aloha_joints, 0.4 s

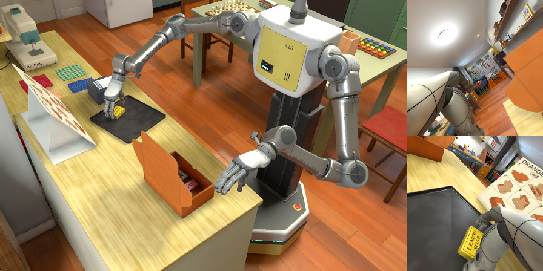R joints 14 72 -27 94 77 -42 -9, 592 -542 26, 0 0 -100, 93 38 0, 82, tips 11 2 134, 26 100 136, 7 100 135, -11 43 71. L joints 20 38 -24 125 -4 -65 48, 667 261 242, 62 -1 -79, -79 2 -62, 104, tips 9 10 133, 24 -110 136, 7 -112 135, -11 -113 131. Torso joints 791. Camera 1231 710 1096, -52 -53 -67, -74 68 4
[0.357, 0.671, -0.417, 2.183, -0.076, -1.129, 0.839, 1.00, 0.009, 0.010, 0.133, 0.024, -0.110, 0.136, 0.007, -0.112, 0.135, -0.011, -0.113, 0.131, 0.245, 1.253, -0.466, 1.640, 1.338, -0.738, -0.150, 0.79, 0.011, 0.002, 0.134, 0.026, 0.100, 0.136, 0.007, 0.100, 0.135, -0.011, 0.043, 0.071, 0.791]

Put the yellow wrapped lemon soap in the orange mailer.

[0.357, 0.671, -0.417, 2.183, -0.076, -1.128, 0.839, 1.00, 0.009, 0.009, 0.133, 0.024, -0.112, 0.135, 0.006, -0.113, 0.136, -0.011, -0.113, 0.131, 0.243, 1.246, -0.469, 1.635, 1.332, -0.733, -0.154, 0.49, 0.013, 0.013, 0.134, 0.026, 0.087, 0.136, 0.007, 0.090, 0.135, -0.011, 0.044, 0.071, 0.791]
